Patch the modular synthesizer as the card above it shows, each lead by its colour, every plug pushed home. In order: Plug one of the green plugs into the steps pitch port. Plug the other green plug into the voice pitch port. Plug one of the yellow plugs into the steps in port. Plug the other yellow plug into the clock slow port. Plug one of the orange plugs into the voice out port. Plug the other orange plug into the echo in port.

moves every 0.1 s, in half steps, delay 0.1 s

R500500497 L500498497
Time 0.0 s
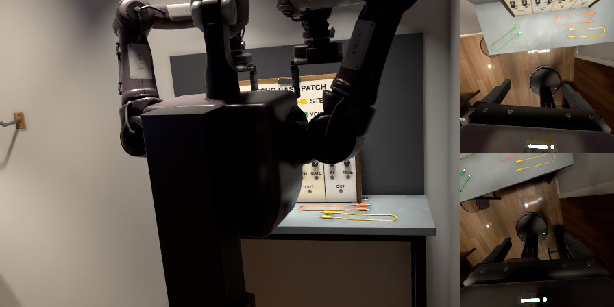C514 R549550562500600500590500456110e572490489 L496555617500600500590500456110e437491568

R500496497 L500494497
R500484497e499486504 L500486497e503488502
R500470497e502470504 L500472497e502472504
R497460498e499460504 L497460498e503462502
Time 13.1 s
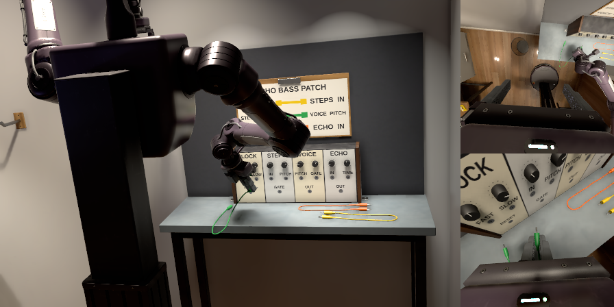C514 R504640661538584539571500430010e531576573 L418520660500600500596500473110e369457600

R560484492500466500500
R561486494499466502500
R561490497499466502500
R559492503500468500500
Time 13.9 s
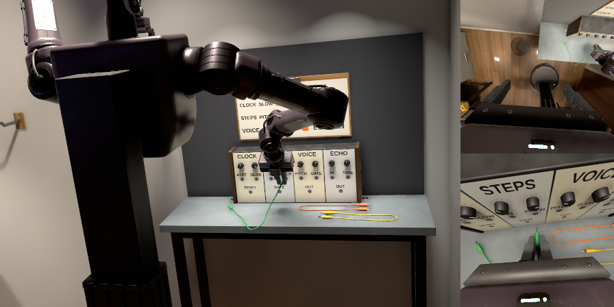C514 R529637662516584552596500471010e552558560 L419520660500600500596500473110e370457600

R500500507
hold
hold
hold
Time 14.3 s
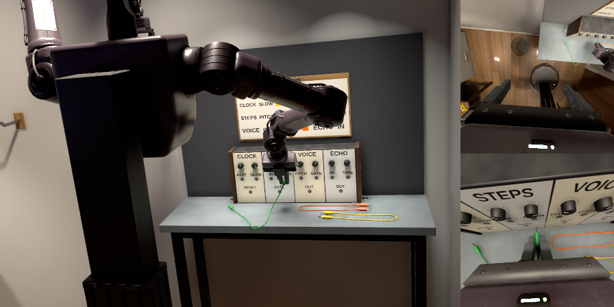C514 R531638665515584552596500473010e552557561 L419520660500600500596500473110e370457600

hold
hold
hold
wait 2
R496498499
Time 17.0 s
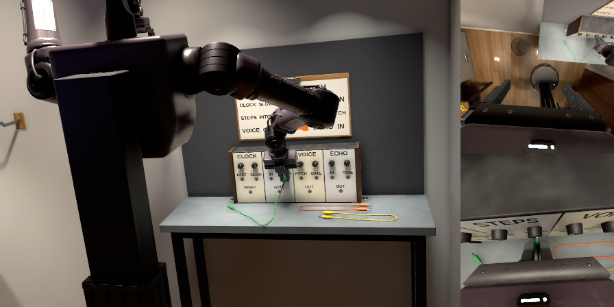C514 R532638673514585551597500474010e549559568 L419520660500600500596500473110e370457600

hold
hold
hold
hold
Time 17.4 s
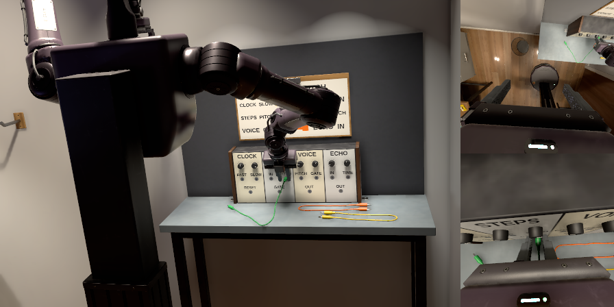C514 R532638673514584552596500474021e549559567 L418520660500600500596500473110e369457600

R498496496
R495484489
R492470480500498500500
R481464472501488498500
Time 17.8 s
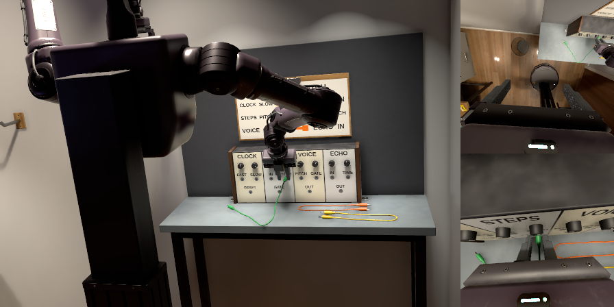C514 R531636671514584552596500474021e550558566 L419520660500600500596500473110e369457600

R465464467500478500500e518478481
R440468467500470500500e515480486
R419478469500464500500
R406496479500464500500
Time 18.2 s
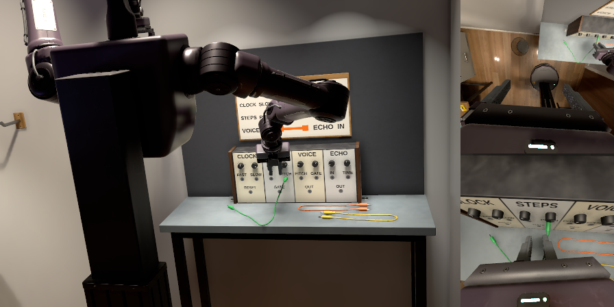C514 R521629664504584554600500492021e554554561 L419520660500600500596500473110e369457600

R403510491500464500507
R403522504500462500500
R409532513500462500500
R416542521500464500500e465522549
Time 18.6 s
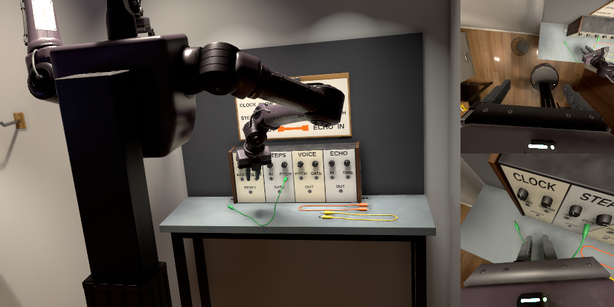C514 R501632664489584553598500521021e551557564 L419520660500600500596500473110e370457600

R423546528502466501500e460520552
R438548532502468501500
R451548527500474500500
R470536518500486500500
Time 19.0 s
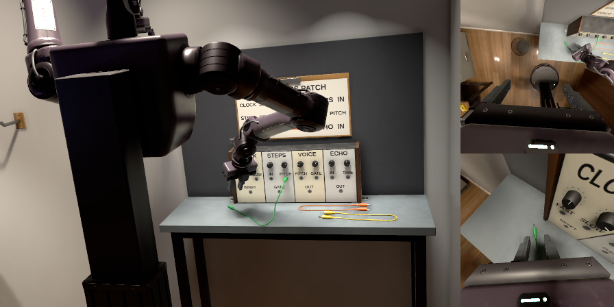C514 R485643671475584549589500545028e543562574 L418520660500600500596500473110e369457600

R486524509
hold
R500502497
hold
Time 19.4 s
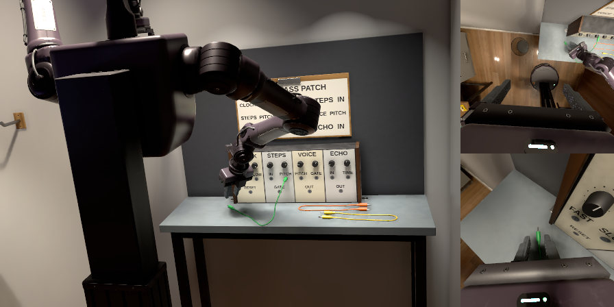C514 R482648673473584548588500548028e538564578 L418520660500600500596500473110e369457600

hold
hold
hold
hold
hold
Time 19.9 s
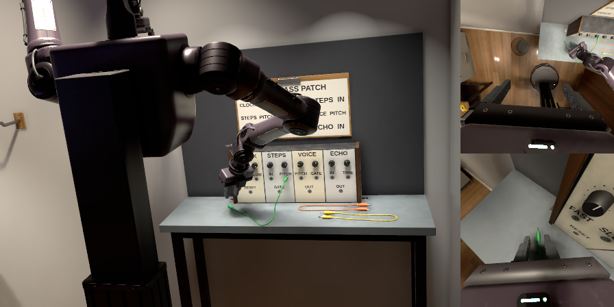C514 R482648673473584548588500548028e538564578 L418520660500600500596500473110e369457600

R496522505501500498500
R495546511
R495552511
R496542509
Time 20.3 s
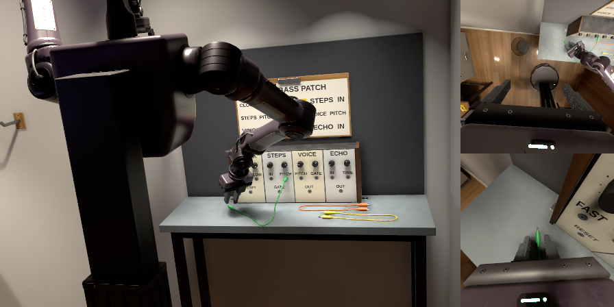C514 R481655674474584548588500548028e535566580 L418520660500600500596500473110e369457600

R496526505
R497514500
R500506497
hold
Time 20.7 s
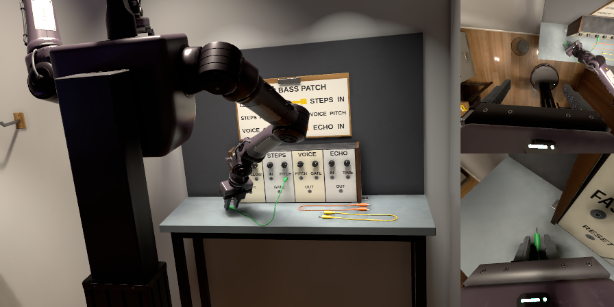C514 R481661676474584548588500548028e531569581 L418520660500600500596500473110e369457600

hold
R498498499500500500472
hold
hold
R500498497
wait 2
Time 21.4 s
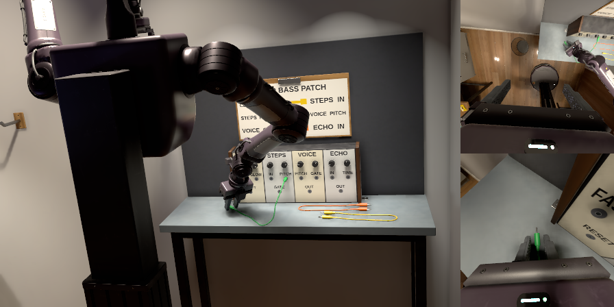C514 R481660676474584548588500548018e531569581 L418520660500600500596500473110e369457600

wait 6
R501500498
hold
hold
R502486494
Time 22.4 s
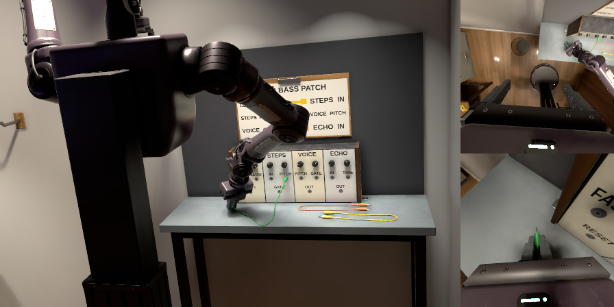C514 R481660676474584548588500548010e531569581 L418520660500600500596500473110e369457600

R504472491500502500500
R509452487500510500500e527482490
R517436483500518500500
R532420479500526500500
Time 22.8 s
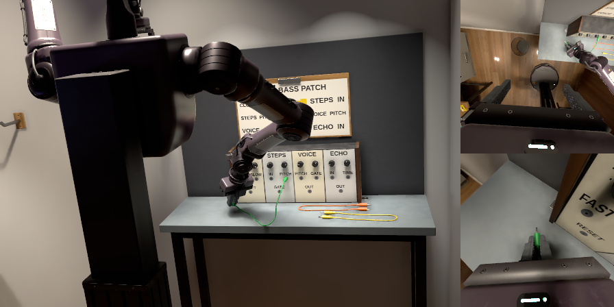C514 R482655674476584549589500545010e535567579 L418520660500600500596500473110e369457600

R548412475500530500500
R566420474500530500500
R580432474500530500500e542468462
R591448472500530500500e539466459
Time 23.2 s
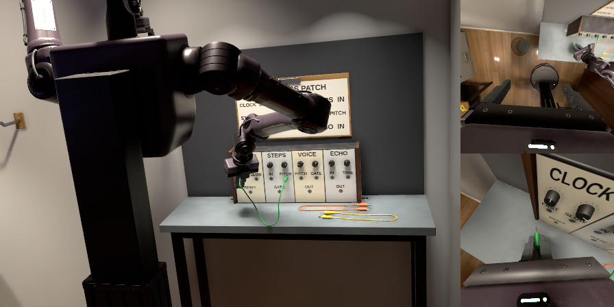C514 R493637669487584553597500525010e545562571 L418520660500600500596500473110e369457600

R597464471500532500500e534472456
R601482469500532500500e530476455
R602496468500530500500
R603510470500530500500
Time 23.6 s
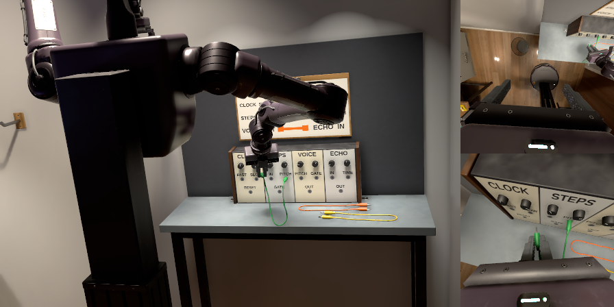C514 R514629663500584555600500501010e554555560 L419520660500600500596500473110e370457600

R599522475500530500500
R589532490500528500500
R574536504500522500500
R545528513500512500500
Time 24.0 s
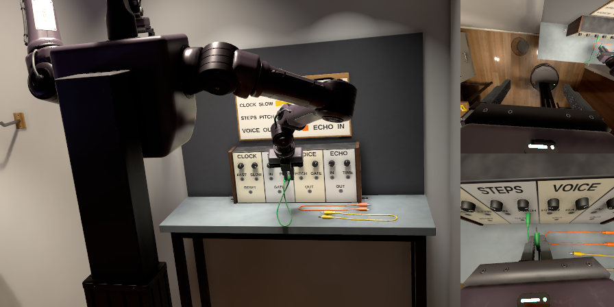C514 R537634658511584553598500478010e557553553 L419520660500600500596500473110e370457600

R520516517
R505504511
hold
hold
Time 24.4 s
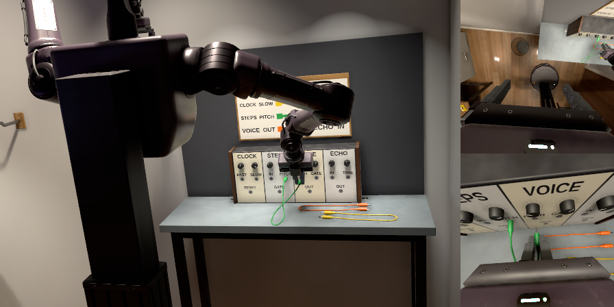C514 R544638661514584552596501473010e555555555 L419520660500600500596500473110e370457600

hold
hold
hold
hold
